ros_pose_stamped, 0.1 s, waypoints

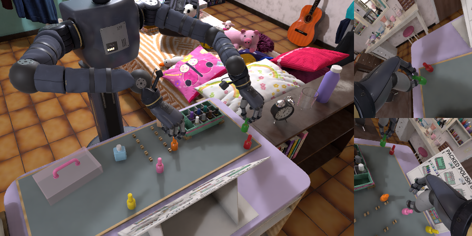R 601 -100 161, 0 -1 -100, 91 42 -1, 24, tips 15 27 125, 23 66 125, 6 66 126, -10 40 66, -21 39 59. L 707 211 112, 1 0 -100, -99 -14 -1, 6, tips 15 -35 125, 24 -58 126, 6 -55 125, -10 -40 61, -21 -40 56. Base. Camera 1075 -532 831, -53 51 -68, 67 74 3
right_pose: {position: {x: 0.6010, y: -0.1002, z: 0.1608}, orientation: {x: 0.537, y: 0.844, z: -0.004, w: 0.001}}
right_gripper: {position: 0.0243}
right_thumb: {thumb_x: 0.0152, thumb_y: 0.0270, thumb_z: 0.1247}
right_index: {index_x: 0.0234, index_y: 0.0662, index_z: 0.1254}
right_middle: {middle_x: 0.0059, middle_y: 0.0664, middle_z: 0.1258}
right_ring: {ring_x: -0.0097, ring_y: 0.0400, ring_z: 0.0661}
right_little: {little_x: -0.0211, little_y: 0.0391, little_z: 0.0594}
left_pose: {position: {x: 0.7068, y: 0.2115, z: 0.1119}, orientation: {x: -0.754, y: 0.657, z: -0.001, w: 0.003}}
left_gripper: {position: 0.0064}
left_thumb: {thumb_x: 0.0150, thumb_y: -0.0352, thumb_z: 0.1246}
left_index: {index_x: 0.0238, index_y: -0.0582, index_z: 0.1255}
left_middle: {middle_x: 0.0062, middle_y: -0.0552, middle_z: 0.1254}
left_ring: {ring_x: -0.0096, ring_y: -0.0399, ring_z: 0.0613}
left_little: {little_x: -0.0211, little_y: -0.0396, little_z: 0.0556}
base: {forward: 0.0000, left: 0.0000, turn_left: 0.000}

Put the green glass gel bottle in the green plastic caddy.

right_pose: {position: {x: 0.6003, y: -0.1000, z: 0.1609}, orientation: {x: 0.532, y: 0.847, z: -0.001, w: -0.001}}
right_gripper: {position: 0.0240}
right_thumb: {thumb_x: 0.0153, thumb_y: 0.0269, thumb_z: 0.1247}
right_index: {index_x: 0.0234, index_y: 0.0661, index_z: 0.1254}
right_middle: {middle_x: 0.0059, middle_y: 0.0664, middle_z: 0.1257}
right_ring: {ring_x: -0.0097, ring_y: 0.0400, ring_z: 0.0657}
right_little: {little_x: -0.0208, little_y: 0.0391, little_z: 0.0594}
left_pose: {position: {x: 0.6455, y: 0.2074, z: 0.1675}, orientation: {x: -0.830, y: 0.558, z: -0.001, w: 0.005}}
left_gripper: {position: 0.0000}
left_thumb: {thumb_x: 0.0160, thumb_y: -0.0447, thumb_z: 0.1216}
left_index: {index_x: 0.0228, index_y: -0.0522, index_z: 0.1235}
left_middle: {middle_x: 0.0060, middle_y: -0.0533, middle_z: 0.1246}
left_ring: {ring_x: -0.0100, ring_y: -0.0412, ring_z: 0.0583}
left_little: {little_x: -0.0211, little_y: -0.0406, little_z: 0.0536}
base: {forward: 0.0002, left: 0.0000, turn_left: 0.000}
